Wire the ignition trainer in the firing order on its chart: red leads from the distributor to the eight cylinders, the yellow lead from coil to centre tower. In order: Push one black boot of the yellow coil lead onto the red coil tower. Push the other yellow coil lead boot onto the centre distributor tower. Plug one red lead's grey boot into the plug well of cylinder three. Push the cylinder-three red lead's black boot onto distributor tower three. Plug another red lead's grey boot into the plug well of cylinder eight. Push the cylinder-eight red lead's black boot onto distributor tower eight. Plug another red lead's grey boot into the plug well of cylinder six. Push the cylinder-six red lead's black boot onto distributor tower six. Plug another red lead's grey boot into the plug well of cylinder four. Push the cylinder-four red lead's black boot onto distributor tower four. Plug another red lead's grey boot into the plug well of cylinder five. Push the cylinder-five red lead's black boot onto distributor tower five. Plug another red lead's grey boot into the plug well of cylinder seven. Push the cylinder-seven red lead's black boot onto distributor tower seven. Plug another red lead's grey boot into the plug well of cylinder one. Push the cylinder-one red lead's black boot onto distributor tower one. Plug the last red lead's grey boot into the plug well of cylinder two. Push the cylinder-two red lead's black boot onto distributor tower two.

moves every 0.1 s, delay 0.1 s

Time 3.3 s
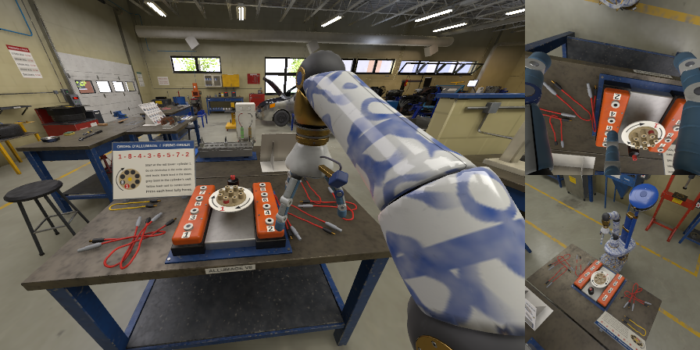C527 R521560330500600501403500526142t500418647i571541647m429541647e538541263

hold
R500498500
R500494500e500494500
R500489500e500488499
R500483500e500482499
R500479500e500480501
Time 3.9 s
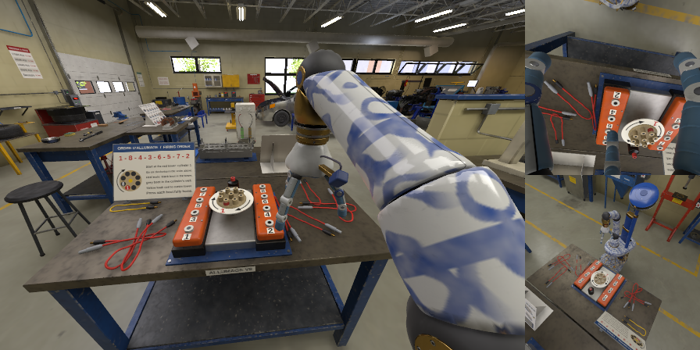C527 R521560330500600501403500526142t500418647i571541647m429541647e538541263

R500474500e500479503
R500473500e500478501
R500474500e500477500
R500477500e500477499
R500476500e500477499
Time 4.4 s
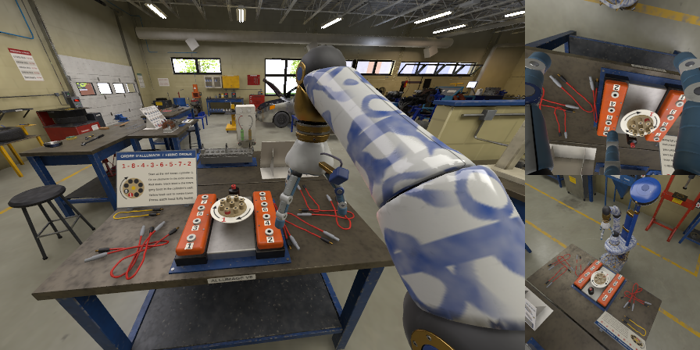C527 R521559330500600501403500526142t500418647i571541647m429541647e538542264

R500476500e500477499
R501477500e500477499
R501476500e500477499
R500476500e500477499
R499475500e500477499
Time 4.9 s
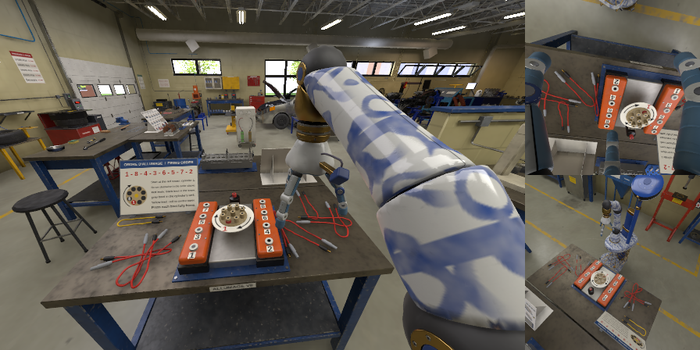C527 R521559330500600501403500526142t500418647i571541647m429541647e538541264

R500477500e500477500
R500478500e500478500
R500477500e500478499
R500476500e500478500
R500476500e500477500
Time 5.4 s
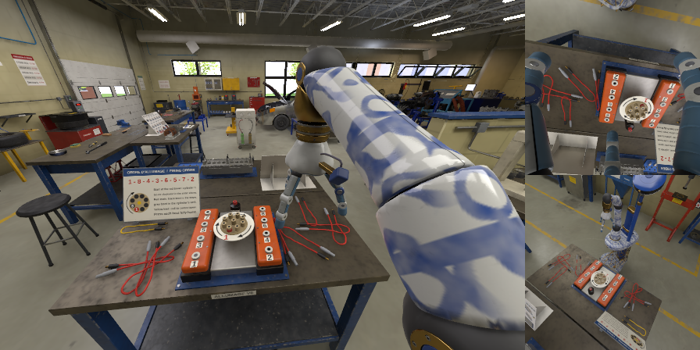C527 R521559330500600501403500526142t500418647i571541647m429541647e538541264

R500479500e500477499
R500483500e501477497
R500489500e501484497
R500494500e501492498
Re500499500
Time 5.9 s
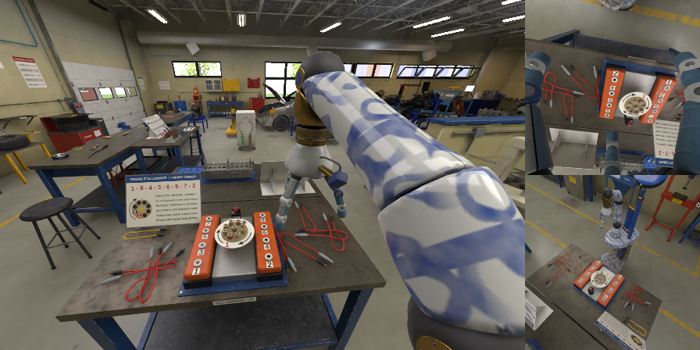C527 R521561330500600501403500525142t500418647i571541647m429541647e538541263

R501499500
hold
hold
hold
B500501500
B500504500
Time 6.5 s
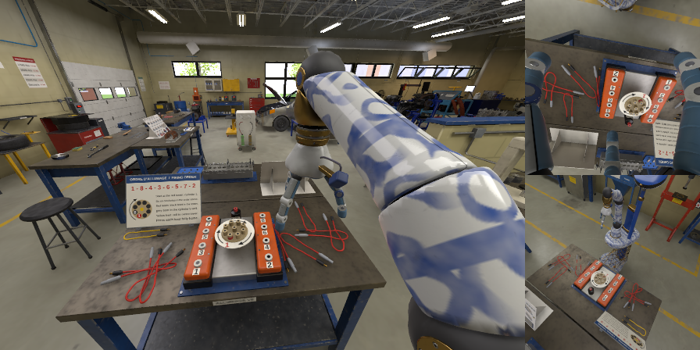C527 R521561330500600501403500526142t500418647i571541647m429541647e538541263

B500508500
B499512500
B499516500
B499520500
B500524500
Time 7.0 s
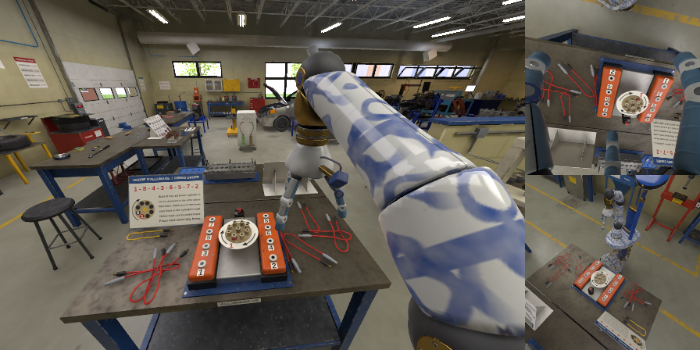C527 R521561330500600501403500526142t500418647i571541647m429541647e538541263

B499527500
B499530500
B499533501
B499536501
B498539500
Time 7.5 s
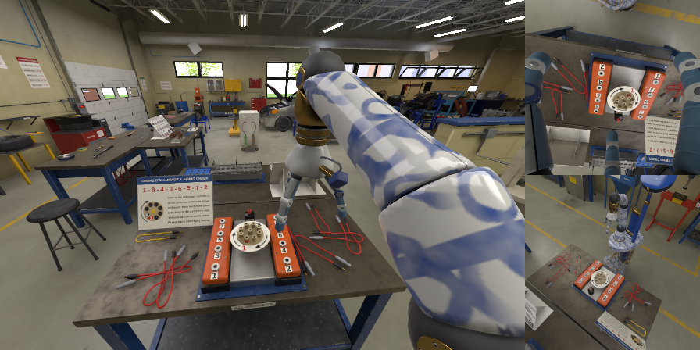C527 R521561330500600501403500526142t500418647i571541647m429541647e538541263

B498542500
B499544500
B499546500
B498548500
B498550501
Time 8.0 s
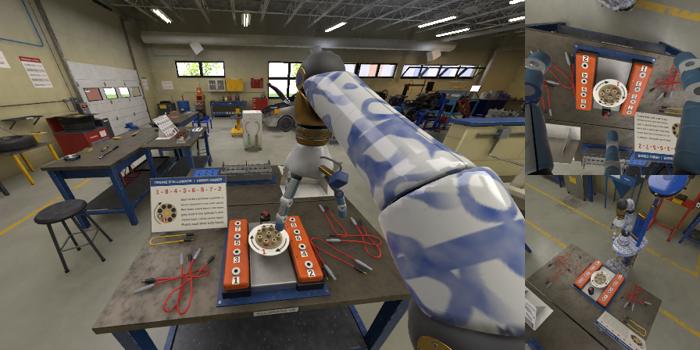C527 R521561330500600501403500526142t500418647i571541647m429541647e538541263

B498551501
B498553500
B498553500
B498554500
B498554501
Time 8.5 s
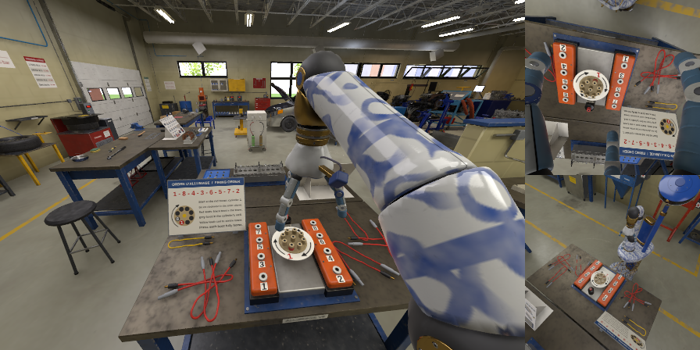C527 R521561330500600501403500525142t500418647i571541647m429541647e538541263

B498555501
B498555500
B498554500
B498553500
B499553501
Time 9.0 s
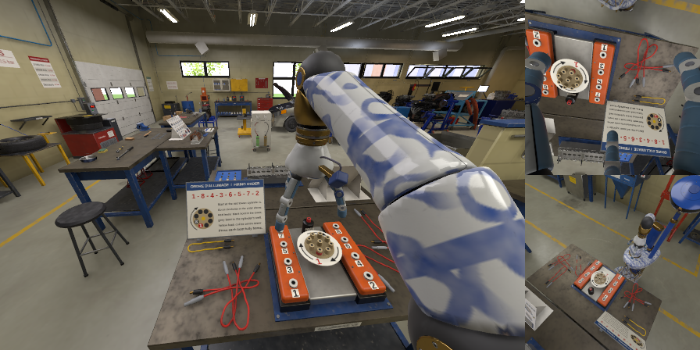C527 R521561330500600501403500526142t500418647i571541647m429541647e538541263

B499551501
B498550500
B498548500
B498546500
B498543500
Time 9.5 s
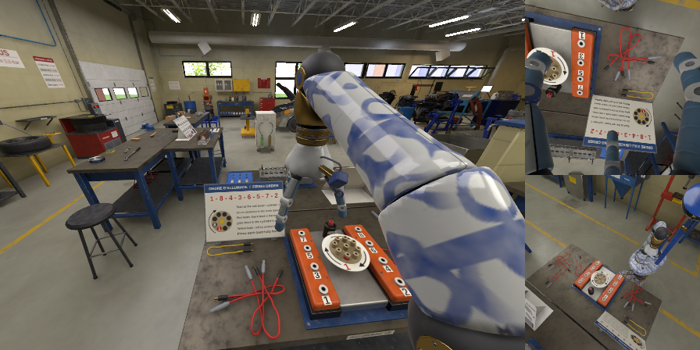C527 R521561330500600501403500526142t500418647i571541647m429541647e539541263

B499541500
B499538501
B499535501
B499532500
B499529500
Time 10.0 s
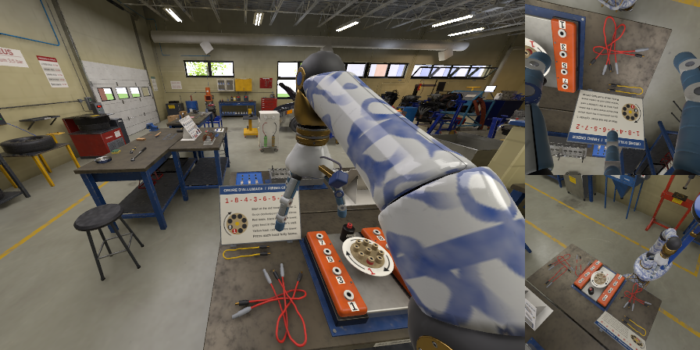C527 R521561330500600501403500526142t500418647i571541647m429541647e538541263

B499526500
B499522500
B499519500
B499515500
B500511500
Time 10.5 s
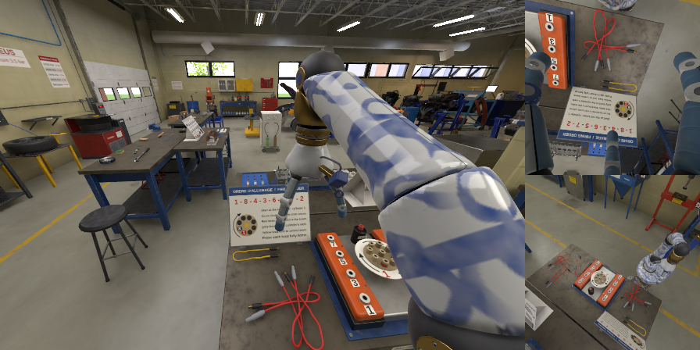C527 R521561330500600501403500526142t500418647i571541647m429541647e538541263

B500507500
hold
hold
hold
hold
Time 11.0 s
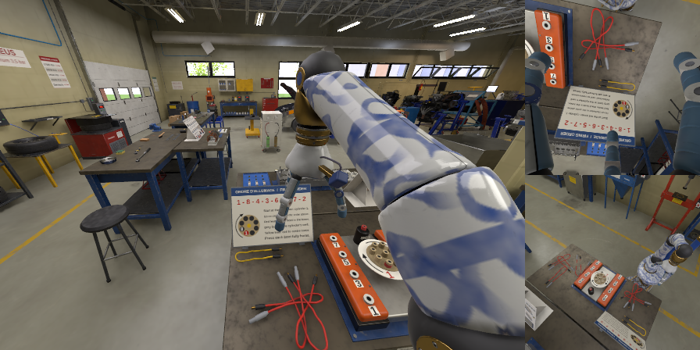C527 R521561330500600501403500526142t500418647i571541647m429541647e538541263

hold
hold
R500523516498509499500t500502500i499499500m501499500
R500546532495517497500t500507500i494497500m506497500
R498558540495521496500t500512500i490494500m510494500
R496557538496521496500t500511500i490495500m510495500
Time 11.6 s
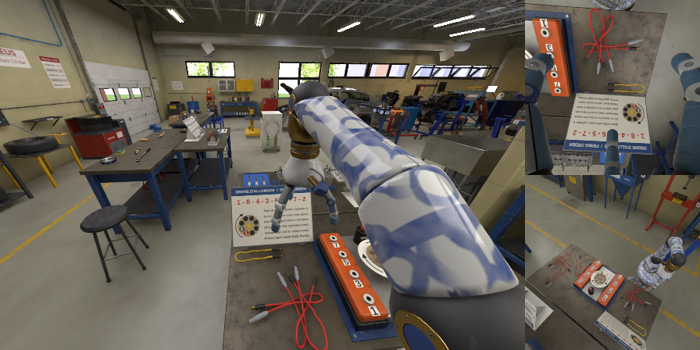C527 R521576340503600495410505544134t500425647i565537647m435537647e537542270

R495557534498521496500t500509500i491495500m509495500
R493559535499521496500t500506500i491495500m509495500
R492559536500520496500t500505500i491494500m509494500
R491559535501520497500t500505500i491495500m509495500
R492559534502519497500t500506500i491495500m509495500
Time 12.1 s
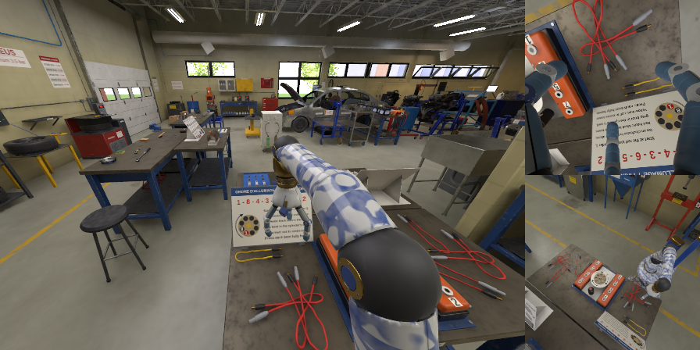C527 R517607358507599489433513573105t500437647i551529647m449529647e532550287

R492558534503519497500t500507500i490495500m509495500
R492559535504519497500t500508500i491494500m510494500
R492559535505519498500t500508500i490494500m510494500
R492558534506519498500t500508500i490494500m510494500
R493558534507519498500t500508500i489494500m511494500
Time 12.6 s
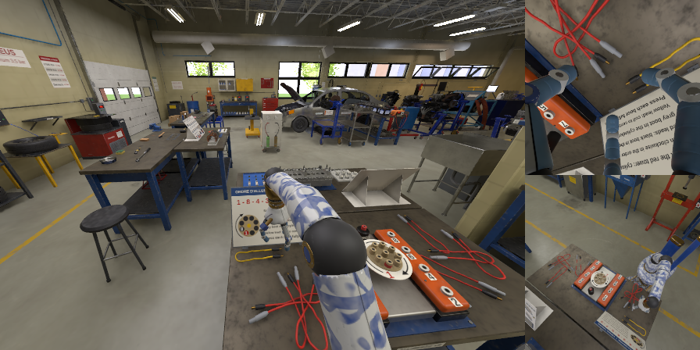C527 R513637376509599491462511592076t500448647i537521647m463521647e526563304

R493559535508519499500t500509500i489494500m511494500
R493558535508518500500t500512500i489494500m511494500
R493558537509516500500t500512499i495497499m505497499
R493554535509514500500t500513499i496497499m504497499
R496534522506509500500t500504499i498498499
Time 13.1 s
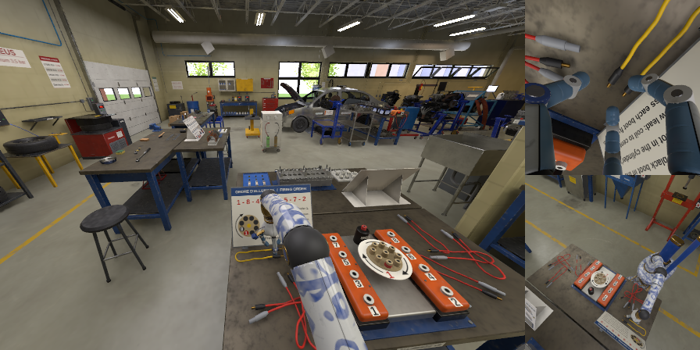C527 R510667395509600500492500600046t500465646i525514646m475514646e520583318

R499512509t500507498i487493496m512493496
Rt500501500i499500500m501500500
Rt500503501
Rt500502501m495503502
Rt500504501
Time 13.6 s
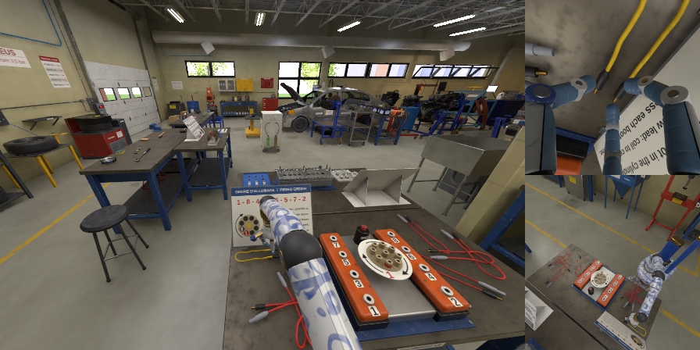C527 R509671397509600502495498600038t500470646i522513646m478513646e520586319

R504506499500499500500t500508497i489493495m511493495
R512519498500498500500t500502499i497498499m503498499
R515526498500497500500t500499500i502501501m498501501
R512525499t500497502
R506520499
